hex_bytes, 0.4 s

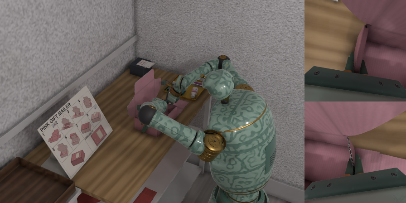R 70 1452 2031, -53 84 6, 14 2 99, 2. L -33 1455 1817, -35 91 22, 52 0 85, 10. Base. Camera 2276, 0 57 82, 100 -1 0

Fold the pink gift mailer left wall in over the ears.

7FE8037E07E7808803DED80C8097E6800800800EBC800800800
